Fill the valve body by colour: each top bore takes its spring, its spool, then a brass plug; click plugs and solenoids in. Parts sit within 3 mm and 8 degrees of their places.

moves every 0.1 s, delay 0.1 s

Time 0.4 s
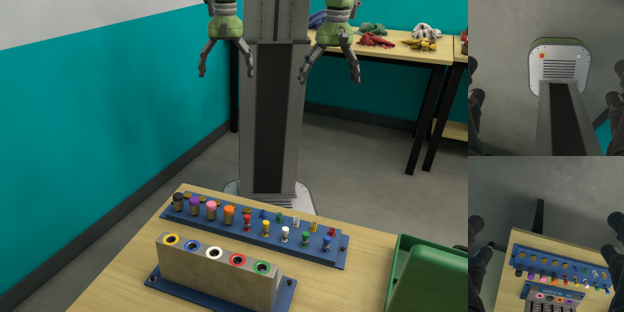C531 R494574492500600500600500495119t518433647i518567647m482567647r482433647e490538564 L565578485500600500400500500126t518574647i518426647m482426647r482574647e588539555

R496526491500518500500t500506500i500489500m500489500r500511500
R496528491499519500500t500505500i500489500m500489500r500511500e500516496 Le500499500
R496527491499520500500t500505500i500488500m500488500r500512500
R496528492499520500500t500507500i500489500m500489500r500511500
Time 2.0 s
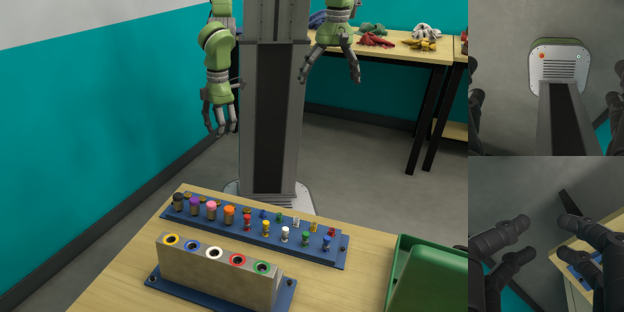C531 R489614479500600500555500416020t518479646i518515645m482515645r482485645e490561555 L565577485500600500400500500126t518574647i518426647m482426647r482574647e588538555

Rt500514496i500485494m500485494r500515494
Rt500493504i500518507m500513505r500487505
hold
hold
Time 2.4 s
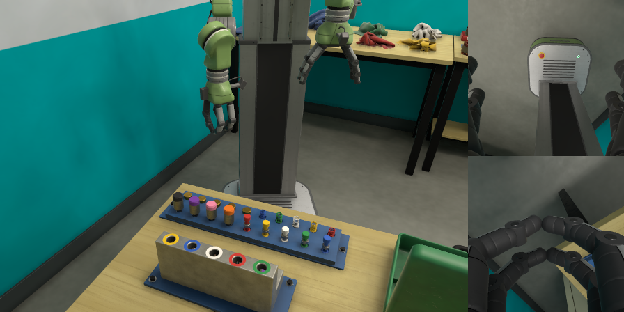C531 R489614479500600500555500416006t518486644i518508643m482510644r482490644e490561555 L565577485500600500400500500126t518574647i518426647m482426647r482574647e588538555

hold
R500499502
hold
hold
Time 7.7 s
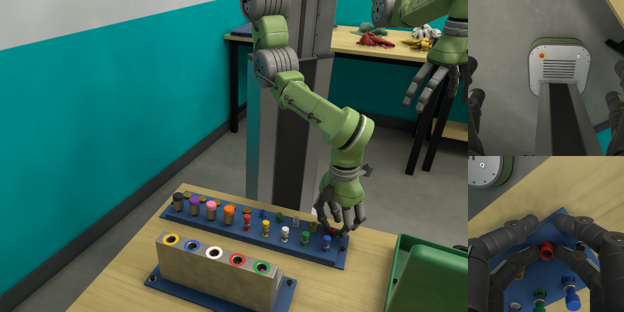C531 R559639404507600505557500418012t518487646i518515646m482515647r482486646e526566472 L619577443500600500408500462126t518574647i518426647m482426647r482574647e613538516

R500499501500499500500t500504500i500496500m500501500r500499500
R499500501500499500500t500504501i500496501
R499500500500498500500t500504501i500496501
Rt500505500i500495500
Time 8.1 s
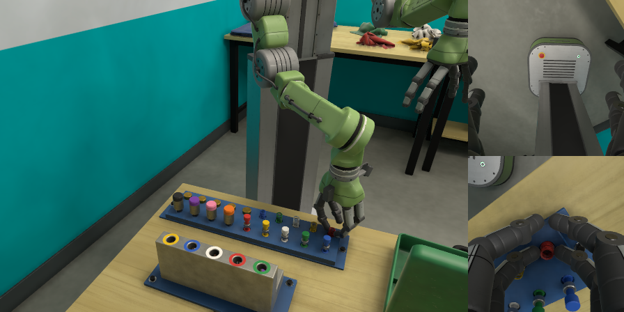C531 R559639404507600505558500419002t518492647i518510647m482516647r482485647e526566471 L619577443500600500408500462126t518574647i518426647m482426647r482574647e613538516

R500498501t500501499i500498499m500498499r500502499
Rt500505498i500493497m500492498r500508498
R500496501t500509495i500486493m500485494r500515494
R500493501t500514493i500480490m500479491r500520491
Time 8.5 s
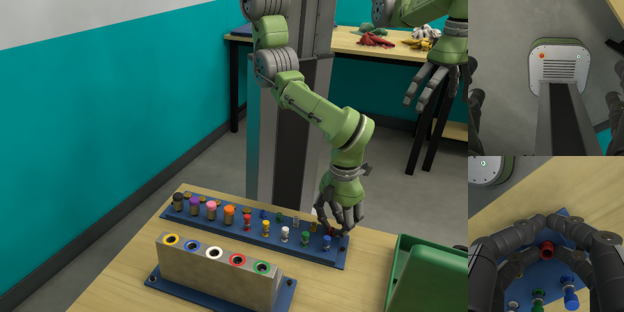C531 R559639404507600505559500419000t518495646i518507646m482514646r482487646e526566471 L619577443500600500408500462126t518574647i518426647m482426647r482574647e613538516

R500484501t500507497i500489495m500489496r500511496
R499475500t500502500i500496499m500495499r500505499
R496464497t500501499i500497499
R490457493
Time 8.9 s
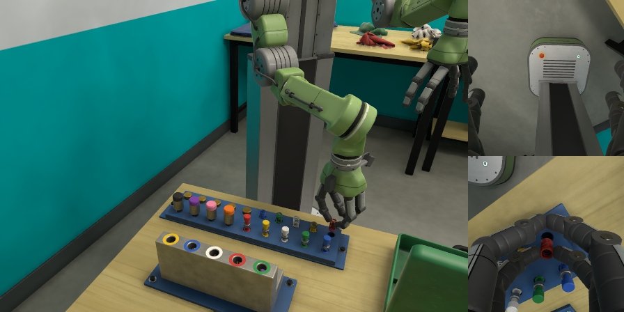C531 R559631404507600505559500419000t518494647i518507647m482514647r482487647e526565472 L619577443500600500408500462126t518574647i518426647m482426647r482574647e613538516

R479461485
R468471477
R461481472i500497498
R459487470
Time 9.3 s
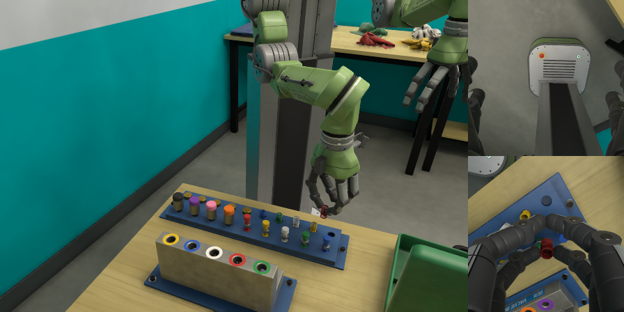C531 R549617397507600505559500419000t518494646i518507646m482514647r482487647e525562469 L619577443500600500408500462126t518574647i518426647m482426647r482574647e613538516

R458491470
R458490469
R458490470
R458490471
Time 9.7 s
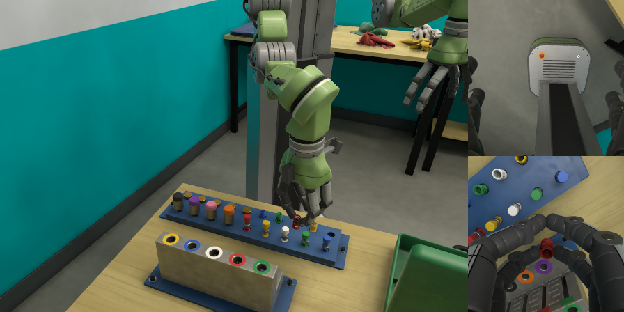C531 R532613384508600506559500419000t518494646i518507646m482514647r482487647e523559458 L619577443500600500408500462126t518574647i518426647m482426647r482574647e613538516

R458490471
R458490470
R459490470
R462493472
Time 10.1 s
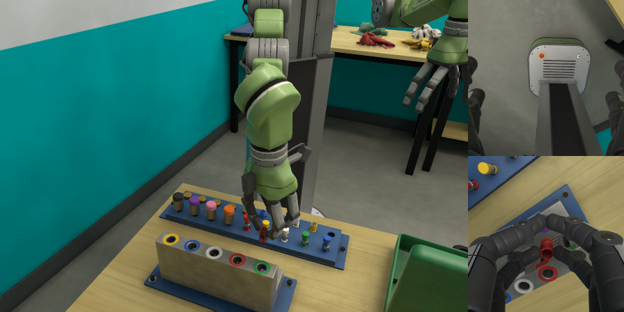C531 R514609371508600506559500419000t518494646i518507646m482514647r482487647e518554445 L619577443500600500408500462126t518574647i518426647m482426647r482574647e613538516

R473501481
R486509491
R495509498
hold
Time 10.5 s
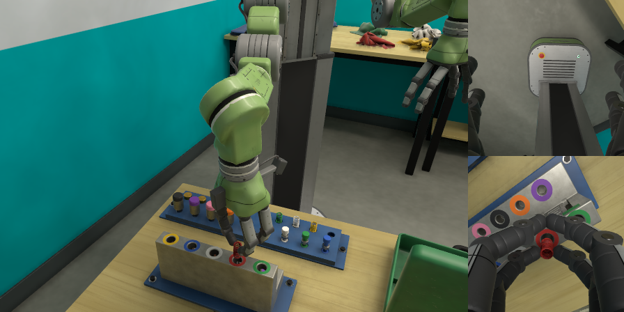C531 R504611364508600506559501419000t518494646i518507646m482514647r482487647e513550436 L619577443500600500408500462126t518574647i518426647m482426647r482574647e613538516

R501499501
hold
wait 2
R501499501
hold
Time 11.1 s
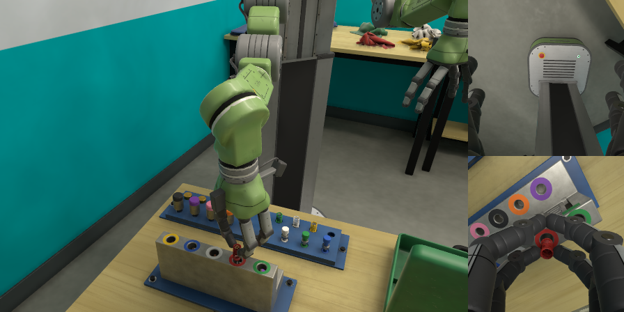C531 R504611363507600505559500419000t518494646i518507646m482514647r482487647e513550436 L619577443500600500408500462126t518574647i518426647m482426647r482574647e613538516

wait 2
R501501502
R501504502
R501509502
R501512501
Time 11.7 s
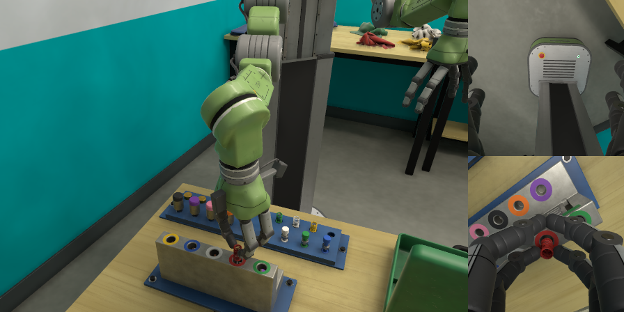C531 R504612364507600506559500419000t518494646i518507646m482514647r482487647e513551436 L619577443500600500408500462126t518574647i518426647m482426647r482574647e613538516

R501509501
hold
hold
hold
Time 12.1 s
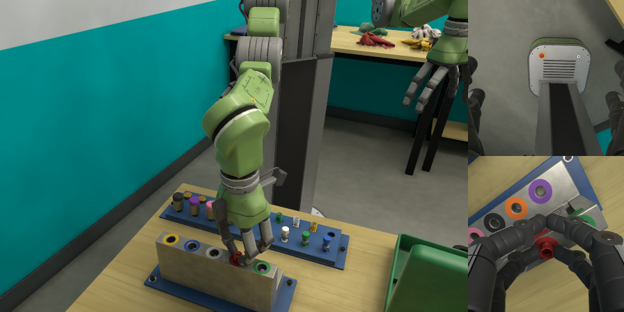C531 R504616363507600506559500419000t518494646i518507646m482514647r482487647e513551436 L619577443500600500408500462126t518574647i518426647m482426647r482574647e613538516

Rt500501499i500498499m500496498r500504498
R500498502t500494500i500504500m500500499r500500499
R500497501t500488501i500511501m500504500r500495500
R501495501t500487501i500513501m500505500r500494500
